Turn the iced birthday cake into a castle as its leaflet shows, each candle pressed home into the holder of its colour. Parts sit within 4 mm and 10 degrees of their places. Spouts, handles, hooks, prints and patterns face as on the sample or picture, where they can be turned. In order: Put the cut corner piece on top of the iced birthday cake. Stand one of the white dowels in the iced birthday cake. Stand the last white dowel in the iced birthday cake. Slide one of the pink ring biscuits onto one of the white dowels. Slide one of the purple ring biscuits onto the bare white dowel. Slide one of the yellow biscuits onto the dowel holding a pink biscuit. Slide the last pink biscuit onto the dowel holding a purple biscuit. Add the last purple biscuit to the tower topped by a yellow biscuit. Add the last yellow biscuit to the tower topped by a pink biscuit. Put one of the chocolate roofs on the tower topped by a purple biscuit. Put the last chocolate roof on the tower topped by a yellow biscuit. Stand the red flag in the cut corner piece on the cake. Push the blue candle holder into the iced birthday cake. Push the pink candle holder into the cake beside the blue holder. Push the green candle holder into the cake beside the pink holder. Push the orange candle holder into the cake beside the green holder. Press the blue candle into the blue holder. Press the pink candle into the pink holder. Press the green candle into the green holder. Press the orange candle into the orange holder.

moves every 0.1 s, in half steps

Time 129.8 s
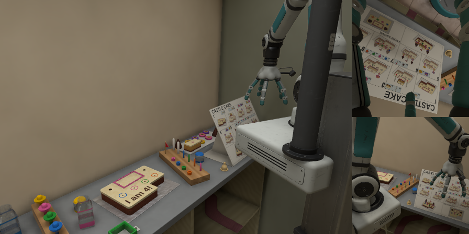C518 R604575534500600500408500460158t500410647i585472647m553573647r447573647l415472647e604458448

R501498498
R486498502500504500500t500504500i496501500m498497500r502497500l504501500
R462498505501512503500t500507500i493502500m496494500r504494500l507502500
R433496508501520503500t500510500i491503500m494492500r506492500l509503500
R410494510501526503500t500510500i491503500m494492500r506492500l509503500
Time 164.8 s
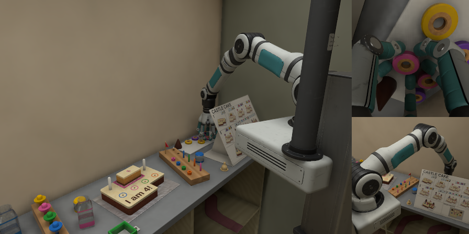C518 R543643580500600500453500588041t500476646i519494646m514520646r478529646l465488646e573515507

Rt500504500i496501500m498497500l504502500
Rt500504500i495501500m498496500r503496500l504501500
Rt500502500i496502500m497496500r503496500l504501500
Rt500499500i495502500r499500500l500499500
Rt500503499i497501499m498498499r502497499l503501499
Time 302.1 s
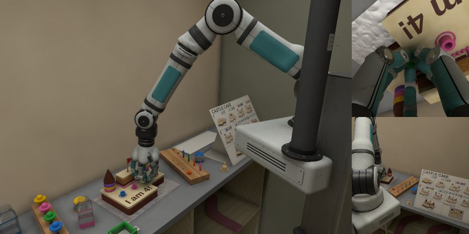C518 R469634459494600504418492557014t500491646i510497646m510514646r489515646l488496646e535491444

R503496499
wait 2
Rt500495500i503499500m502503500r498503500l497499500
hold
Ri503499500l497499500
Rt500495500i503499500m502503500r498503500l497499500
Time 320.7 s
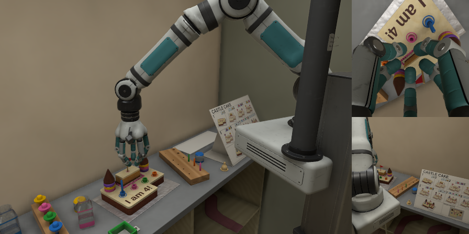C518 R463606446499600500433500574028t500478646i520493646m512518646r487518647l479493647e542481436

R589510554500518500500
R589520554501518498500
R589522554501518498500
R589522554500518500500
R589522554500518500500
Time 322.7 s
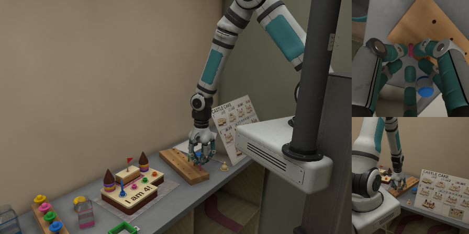C518 R524629485500600500472500596022t500481647i519494646m511516647r488515647l481494647e560474460

R502532501t500505500i496502500m497496500r504495499l505502500
R503522499t500505500i496502500m497496500r504495499l505502500
R503510499t500505500i496502500m497496500r504496500l505502500
R504502497t500505500i495501500m497495500r503496500l506502500
Rt500505500i495501500m497495500r503496500l506502500
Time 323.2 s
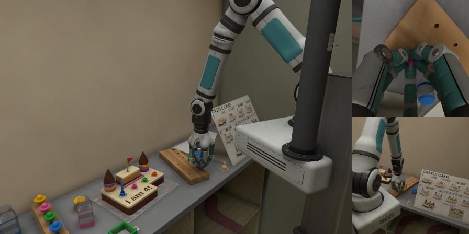C518 R524634485500600500472500596008t500488647i513496647m508510647r493510647l488496648e557477463

Rt500505500i495501500m496495499r503495499l506502499
Rt500506500i494502500m495494501r504494502l508502501
Rt500502499i494502499m497496500l508502500
R503496499i491503501m499498498r501498497l508502499
R503480499t500508496i492503496m493490494r507490493l510503494
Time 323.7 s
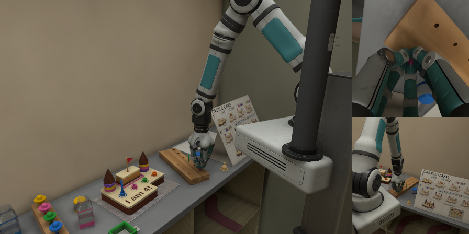C518 R524633485500600500472500596004t500489648i510497651m506508649r495508650l491497651e557477462

R501458498t500513493i486505489m489486490r510486489l516506489
R499434497t500516491i481506483m486481486r514481486l522507484
R494420495
R470428480t500514492i482506487l520506486
R442444464m486482486
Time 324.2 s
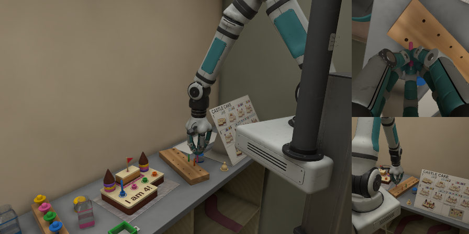C518 R519616482500600500472500596001t500491647i509497648m506507649r496507649l492498649e566468454

R420468455
R411486450
R409496449
R410498447
R410498447
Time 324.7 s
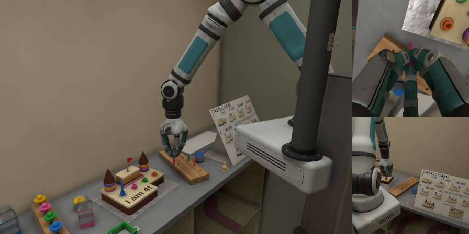C518 R494613469501600500472500596001t500491647i509497648m506507649r496507649l492497649e557471447

R410498447
R410500447
R410500447
R410500447
R415500450m485482485l519507487
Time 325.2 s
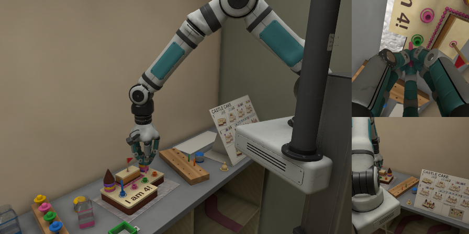C518 R468613454501600500472500596001t500491647i509497648m506507649r496507649l492498649e544480441

R433506459
R455512473
R480508487
hold
hold
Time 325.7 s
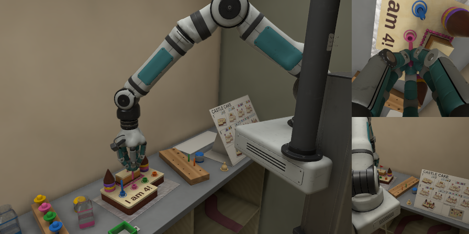C518 R459615449500600500472500596001t500491647i509497648m505507649r496507649l492498649e537487439

hold
R505504503
R506510505
R505522503
R504532500i483506488m485482485
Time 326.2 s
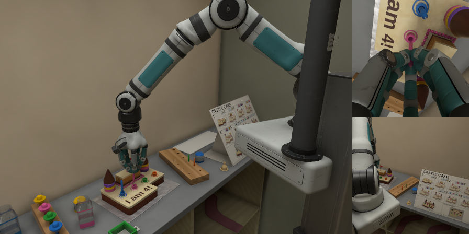C518 R460619450500600500472500596001t500491647i509497648m505507649r496507649l492498649e537488439

R503532499
R501524498
R502518496
R502512496
hold
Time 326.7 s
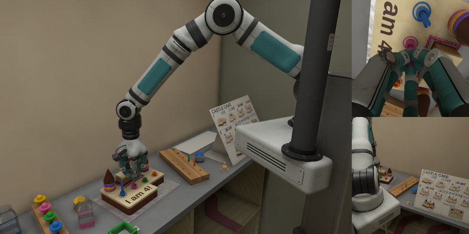C518 R460624450500600500472500596001t500491647i509497647m505507649r496507649l492498649e534491439

hold
R503500499t501510494i487504492m488486489r510486490l515505491
Rt500503498i496501497m496495497r504495497l505502497
R503498499t500499500i501500500m500500499r500500499l499500499
Rm500501499r499501499l499500499
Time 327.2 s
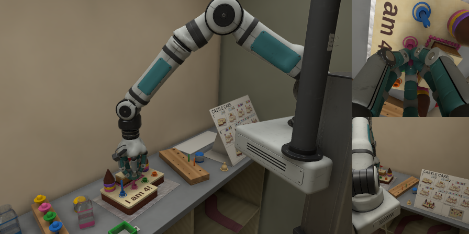C518 R460624450500600500472500596004t500490648i511496648m506508649r495508649l491497649e534491439

Rm500501499r499501499l499500499
R503496499t500499500i500500499r499501499
R503474499500494500500t500497499i503499499m502502499r498502499l497499499
R504446500500488500500t500493499i506498499m504505499r496506498l494498499
R512424508499482502500t500491499i508497500m506508499r495507499l492497499
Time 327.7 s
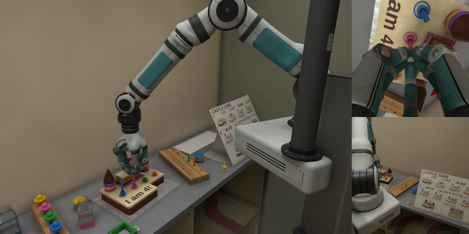C518 R460619450500600500468500595010t500487647i513496647m508511648r493511647l488496647e536488439

R525418522500478500500t500491500i509497500m506508499r494508499l491497499
R544440545500476500500t500495500i506498500r496505500
R563472561500476500500i502499500m502502500
R573500573500476500500
R574516576501474498500
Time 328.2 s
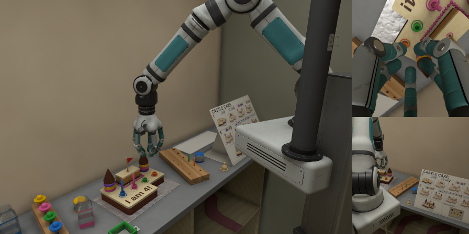C518 R475608465499600500446500584028t500478647i521493647m513518647r488518647l479493646e548477444

R575524574501474498500
R575526574500474500500
R575526574500474500500
R575526574503474499500
R575526574503474499500
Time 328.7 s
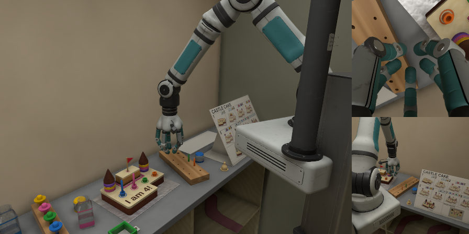C518 R494615486500600500426500568028t500478647i520493647m513518647r488518647l479493647e554476454

R575528574500474500500
R573528573500474500500
R570526569503476499500
R556526553503480499500
R538524535500486500500
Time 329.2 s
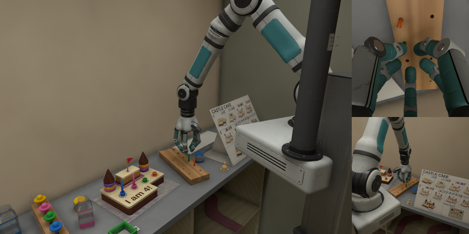C518 R512623503500600500414500550028t500478647i520493647m513518647r487518647l479493647e558478465

R519514516500492500500
hold
hold
R503498499
hold
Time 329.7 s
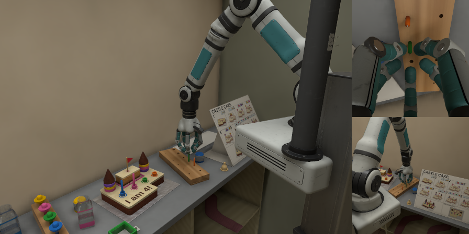C518 R513625505500600500412500548028t500478647i520493647m513518647r487518647l479493647e558479468

hold
hold
R503498499
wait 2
R502514501t500504500i496501500m497497500r502497500l503501500
R501530503t500505500i495502500m497496500r503495500l505501500
R501536503t500505500i495502500m497496500
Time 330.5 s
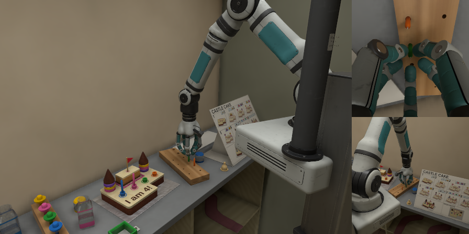C518 R513628505500600500413500548022t500481647i518494647m511516647r489516647l481494647e557481469

R502532501t500505500i495502500m497495500r503495500l505502500
R503522499t500505500i494502500m497495500r503495500l505502500
R504510497t500505500i494502500m496495500r504495500l505502500
R504502497t500506499i494502499m496495499r504495499l505502499
Rt500506500i494502499m496495499r504495499l505502500
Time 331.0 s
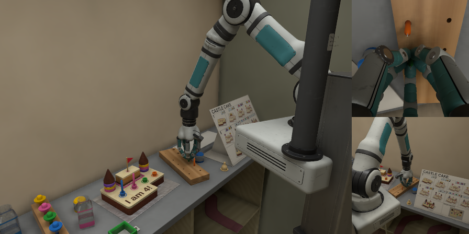C518 R513634505500600500413500549006t500489647i511497648m507509647r493509648l488496647e554484471

Rt500506499i492502501m495494500r505494501l506502499
Rt500501499i495502501m497497500r502497500l506502499
Rt500500499i499500498m500499498r501498498l508502501
R503498499t500507497i490504494m494492494r507491494l507502496
R503480499t500512494i484506489m491487490r511486490l513504490
